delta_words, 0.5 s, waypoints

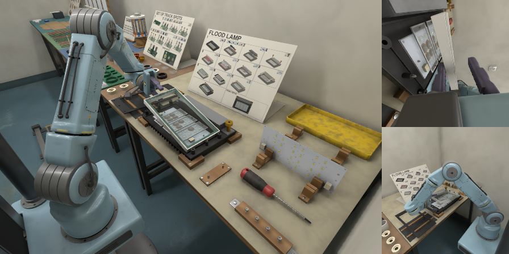R -133 400 715, 63 26 -74, 18 -97 -18, 40. Base. Camera 499, -2 61 79, 100 3 0

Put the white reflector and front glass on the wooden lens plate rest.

R up 1 near 1 tipaway 1 cw 2 tipright 1 close 40 B500500500
